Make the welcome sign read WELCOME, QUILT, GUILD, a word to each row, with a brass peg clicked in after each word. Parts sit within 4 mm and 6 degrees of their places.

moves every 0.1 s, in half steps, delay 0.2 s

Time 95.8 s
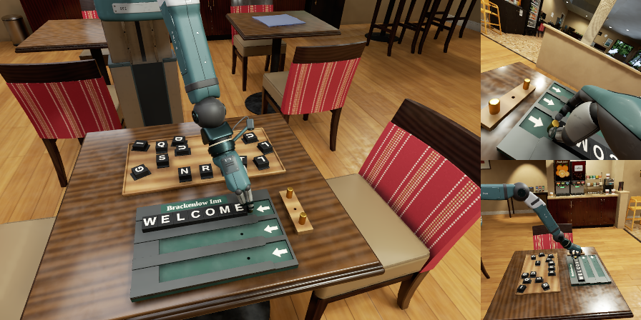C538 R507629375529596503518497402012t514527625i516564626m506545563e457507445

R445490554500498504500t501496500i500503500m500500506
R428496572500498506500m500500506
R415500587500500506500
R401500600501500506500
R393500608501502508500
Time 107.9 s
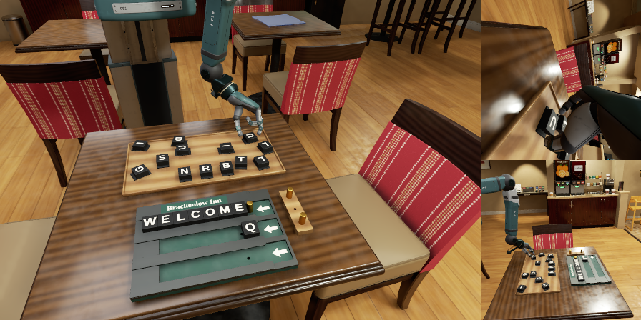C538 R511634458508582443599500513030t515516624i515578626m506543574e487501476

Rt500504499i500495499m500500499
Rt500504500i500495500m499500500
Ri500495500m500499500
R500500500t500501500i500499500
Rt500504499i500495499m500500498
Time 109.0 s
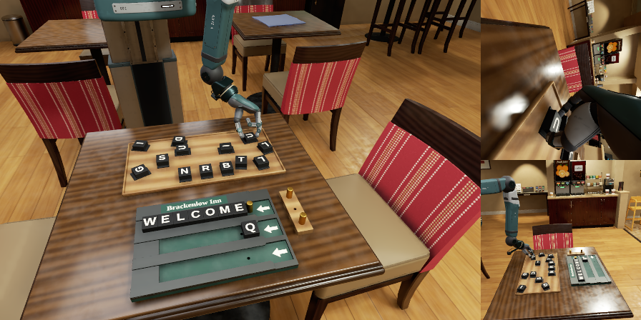C538 R511635458507583444599500512021t515521624i515571625m506543569e487502476

R502500496528524502500
R502498494536536499500m500501498
R503498490542546497500
R501498490547556492500
R499498490547562488500
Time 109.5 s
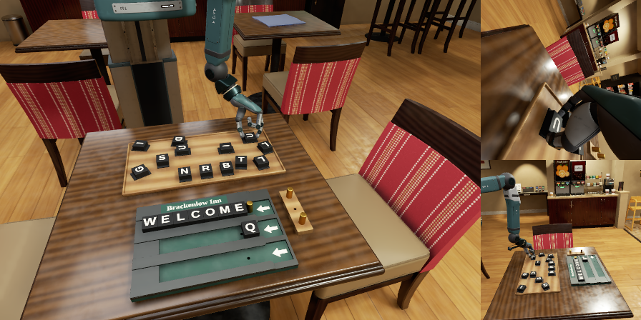C538 R511635458496594467599499487022t515521624i515571625m506544566e485496475

R497498492546568482500
R497500492544570478500m500500499
R495500494539568471500
R493502493535564469500
R492502495527554470500
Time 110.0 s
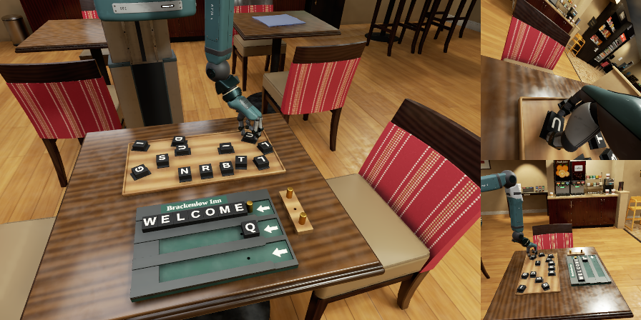C538 R511635457510599509571499430021t515521624i515571625m506544565e482495471

R494502498520542474500
R494502498514528481500
R496500498507516489500
R498490498502508494500
R498476496
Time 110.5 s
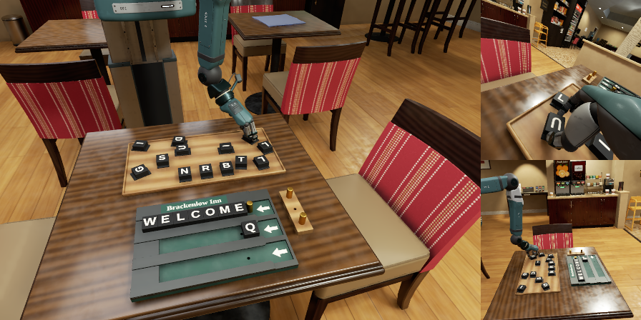C538 R511635457531594517549500413021t515521624i515571625m506544565e481499469

R501462486500504500500
R502456470500506500500
R504464446498510498500
R504478424498514496500
R506490400498520496500
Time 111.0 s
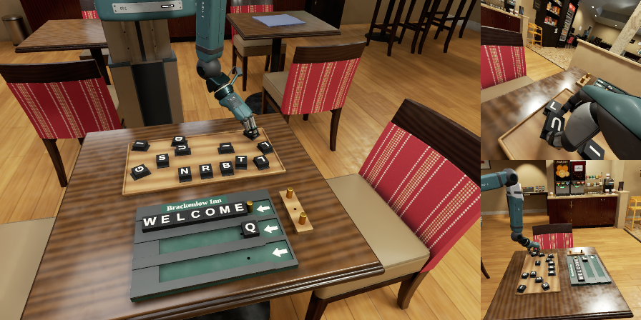C538 R511626451533593516544499410021t515521624i515571625m506544565e478491467

R506496378498522496500
R506500360499524494500t502506500
R506500350497524494500
R507500346497522494500
R507500344497522494500
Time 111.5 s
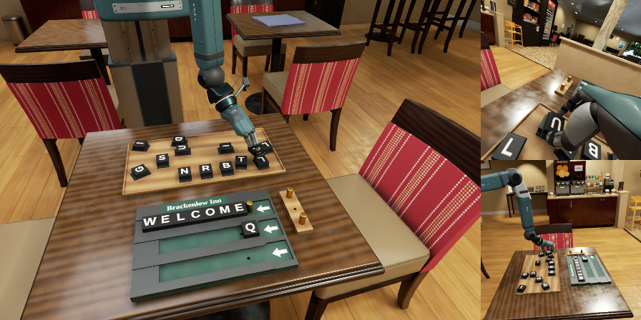C538 R514625419540591508526497403021t516521624i515571625m506544565e469494456

R505498342497520494500
R505498346497518494500
R504500358497516494500
R504500374497514494500
R502504398496510496500t499506499
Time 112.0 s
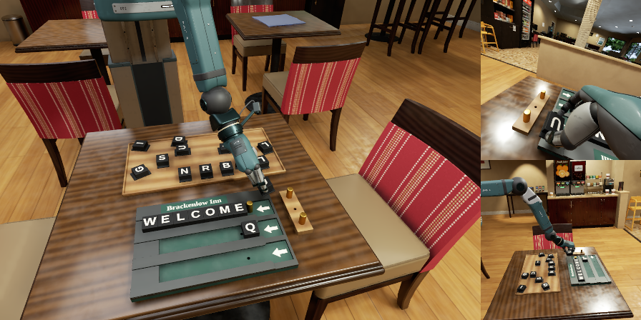C538 R517625380545589499509494401021t517521625i515571625m506544565e461507448

R501508420496508496500
R498510446
R499508466
R499506484498502500500
R499502494
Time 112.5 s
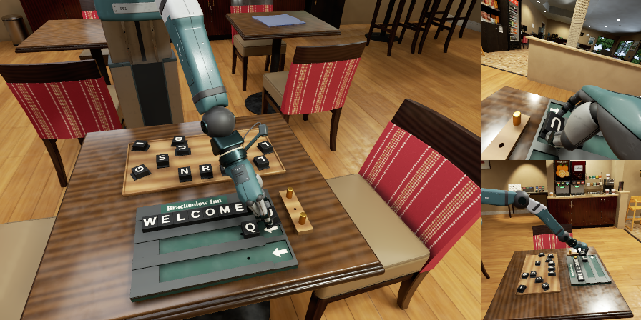C538 R518627361547588494502492400021t516521625i515571625m506544565e457522446

hold
R500500500498500500500
R500500500
hold
R500500500
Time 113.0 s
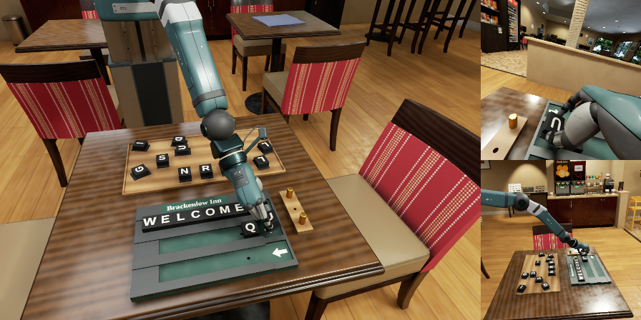C538 R517627361548588493502491400021t516521625i515571625m506544565e456523446

R500508500500498502500
R500516502500496504500
R500518502
R500516500
R500512502
R500504502
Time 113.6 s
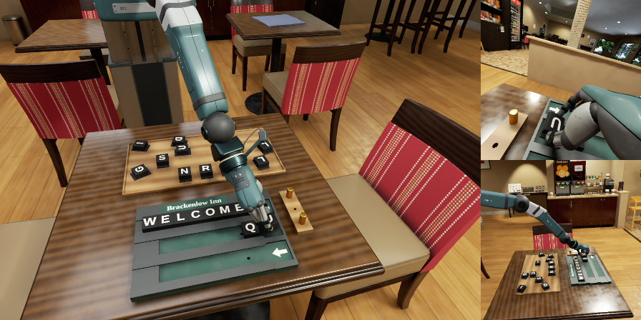C538 R517630361546589494504491400021t516521625i515571625m506544565e456527447

R498502504504500502500
R498500504506500504500
R500502500510500505500
R504504496513500507500
R506506497513500507500
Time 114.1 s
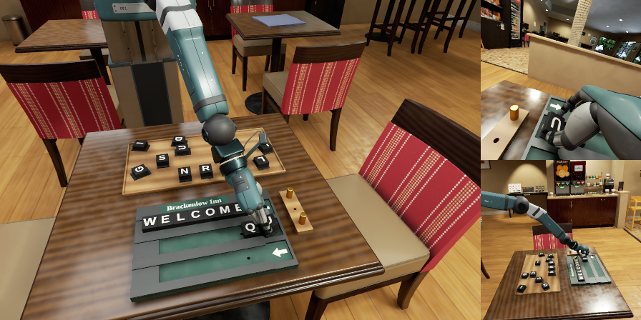C538 R517631361544590497504495400021t515521625i515571625m506544565e456528447

R506506497510500505500
R504506498504502500500
R504506500498502498500
R504506502496500496500
R506508502496500496500
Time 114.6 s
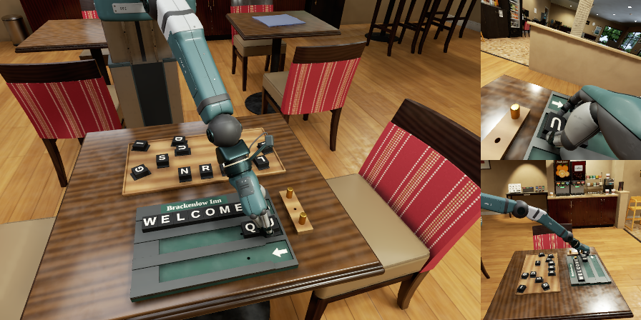C538 R518633361541591503503502400021t515522624i515571625m506544565e456533448

hold
hold
hold
R500500500t500504499i500496499
Rt500501500i500499500
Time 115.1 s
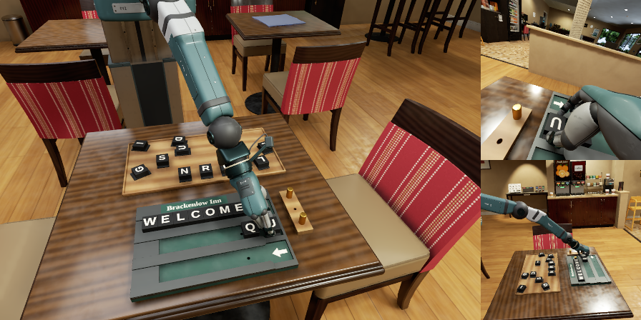C538 R519634361543590501503500400021t515522624i515571625m506544565e456534449

Rt500499500i500501500
R500500500498498502500t500497500i500503500
R502498498497490510500t500497500i500503500
R504492498499482518500t500497500
R504490498498476522500m500500503
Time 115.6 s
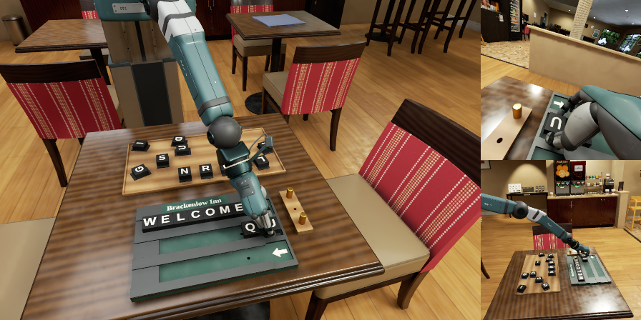C538 R519634361539592502508499400026t515519624i515574625m506544565e456535449

R502492498498476522500t500506500i500495500m500499510
R502496500499484514500t500506500i500495500
R502498500t500506500i500495500m500500506
Rt500501500i500498500
Rt500505499i500494499m500500498
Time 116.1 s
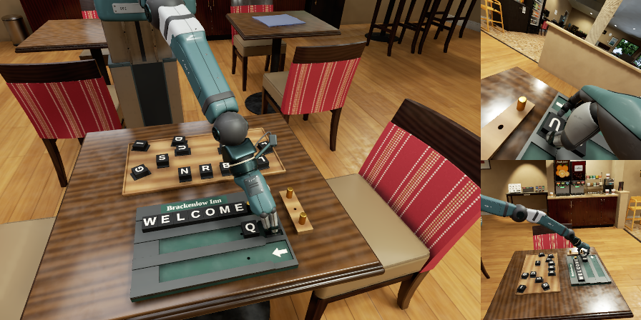C538 R520632361526596506521500402021t515522625i515572626m506543574e455539450

Rt501506499i501493499m500500497
Rt500508498i501492498m500500497
Rm500500497
Rt500507499m500500497
Rm500500497
hold
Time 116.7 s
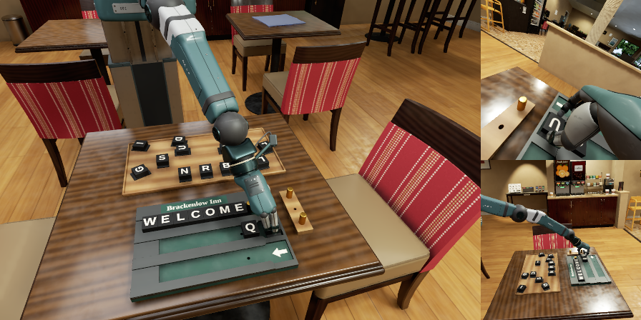C538 R520632361527596506521500402020t515522624i515571625m506543569e455539450

R498500500m500500497
R494502500
R488500497500500502500
R486500497m500501498
R484500497500500502500
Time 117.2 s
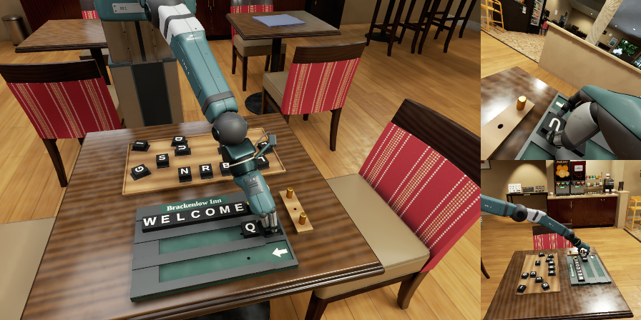C538 R518632361526596506521500402020t515522625i515570625m506543566e455537450

R472500494498500504500
R459502491498500504500
R457502490500500506500
R462502493
R470502494500500504500
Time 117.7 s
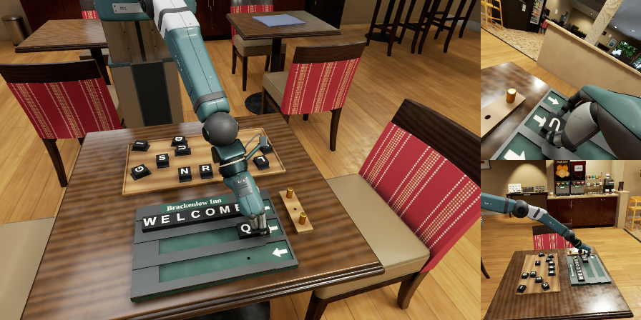C538 R511632359523597505521500402020t515522625i515571625m506544565e454531446

R478502496
R488500497
hold
hold
hold
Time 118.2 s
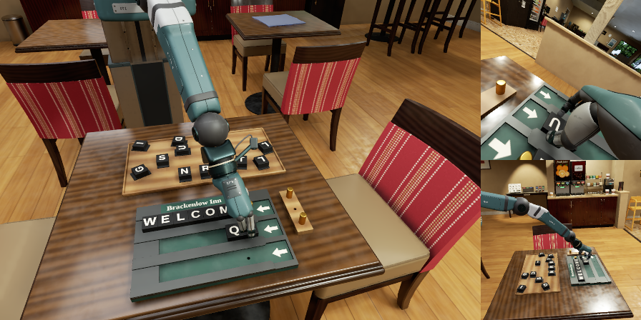C538 R506632358521598505521500402020t516522625i515571625m506544565e452528445

R500502500t500504500i500496500
R502500500t500501500i500500501
R502494500t500498500i500502500
R500486502500498502500t500496500i500504500
R493478513498494504500t500492499i500507499m500500502
R484474527494490505500t500493500i500506500m500499505
R472480548489484509500t500496500m500500506
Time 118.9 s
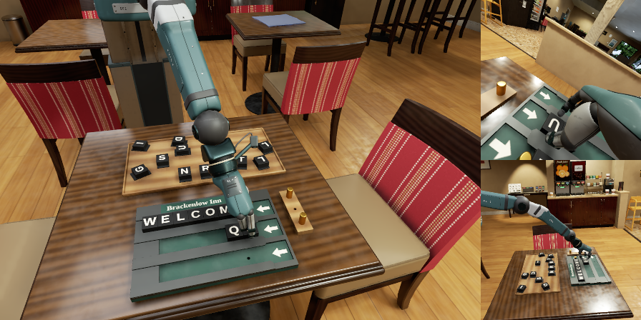C538 R506630359520598504523500403027t515518625i515575625m506544565e453523444

R462490567487478515500m500500506
R451496588482470519500m500500505
R441500607478464524500
R431502625476458528500
R427502632473456532500
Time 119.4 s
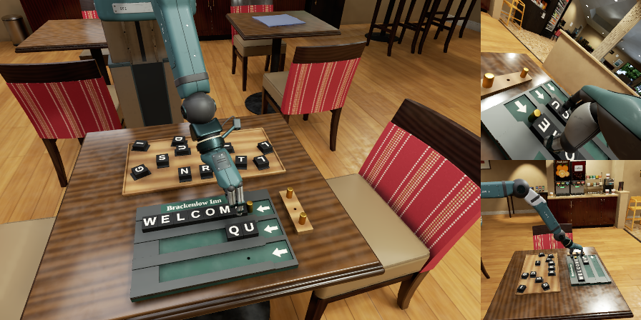C538 R492627380505599490548489413032t515514625i515579625m506544574e453501444

R422504638473454532500
R422504640471454534500
R422506638471456534500
R423506636471458534500
R425506624471460532500
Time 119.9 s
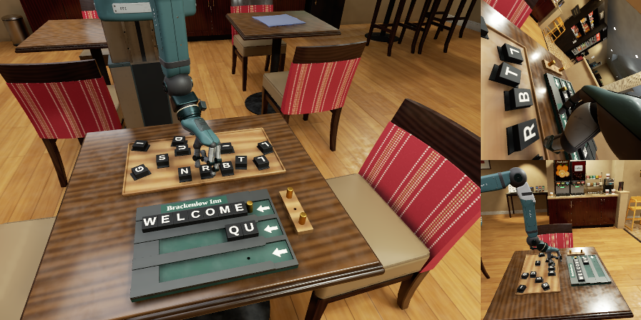C538 R472627415486592463581489442032t515514625i515579625m506544574e455492446

R435506611474464528500
R446508592480472522500
R456508571484478519500
R470506548489486513500
R482502529493490507500
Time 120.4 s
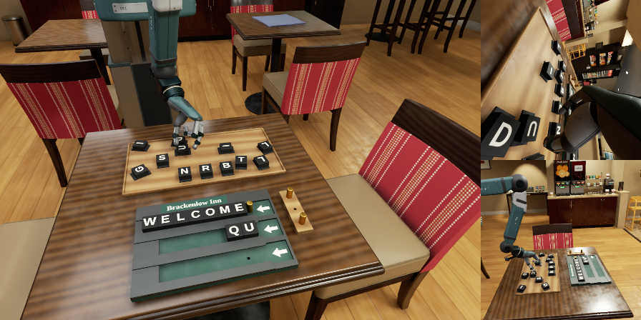C538 R458628437481579442594498466032t515514625i515579625m506544574e458502446

R491502513
hold
R498502500500500500500
hold
hold
